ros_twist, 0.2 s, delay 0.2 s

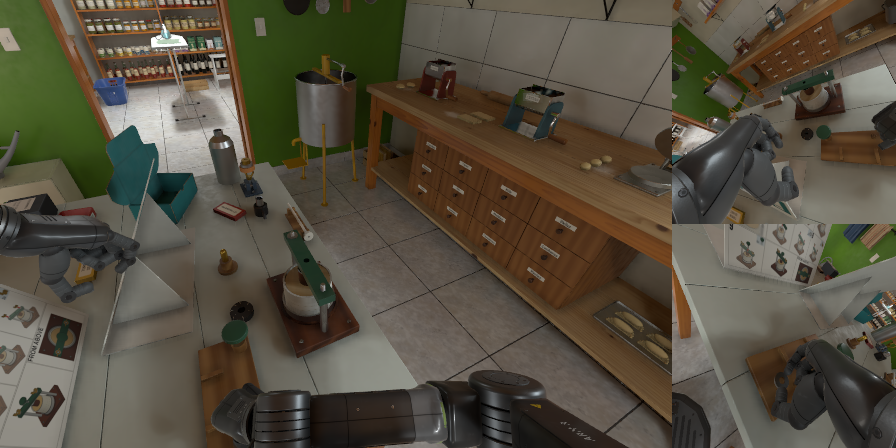R 286 133 39, 1 -1 -100, 60 80 0, 10, tips 17 29 106, 18 64 108, 6 44 65, -10 42 57, -22 42 52. L 420 301 312, 0 -1 -100, -77 64 -1, 18, tips 17 -24 106, 17 -70 108, 6 -44 74, -10 -40 66, -22 -39 59. Base. Camera 79 -6 666, 78 -8 -62, -10 -99 0

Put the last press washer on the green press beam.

right_twist: {linear: {x: 0.105, y: -0.077, z: 0.095}, angular: {x: 0.02, y: 0.05, z: 0.00}}
right_gripper: {position: 0.000}
right_thumb: {thumb_x: 0.000, thumb_y: 0.000, thumb_z: 0.000}
right_index: {index_x: 0.000, index_y: 0.000, index_z: 0.000}
right_middle: {middle_x: 0.000, middle_y: 0.000, middle_z: 0.000}
right_ring: {ring_x: 0.000, ring_y: 0.000, ring_z: 0.000}
right_little: {little_x: 0.000, little_y: 0.000, little_z: 0.000}
left_twist: {linear: {x: 0.000, y: 0.000, z: 0.000}, angular: {x: 0.00, y: 0.00, z: 0.00}}
left_gripper: {position: 0.018}
left_thumb: {thumb_x: 0.000, thumb_y: 0.000, thumb_z: 0.000}
left_index: {index_x: 0.000, index_y: 0.000, index_z: 0.000}
left_middle: {middle_x: 0.000, middle_y: 0.000, middle_z: 0.000}
left_ring: {ring_x: 0.000, ring_y: 0.000, ring_z: 0.000}
left_little: {little_x: 0.000, little_y: 0.000, little_z: 0.000}
cmd_vel: {linear: {x: 0.000, y: 0.000}, angular: {z: 0.00}}
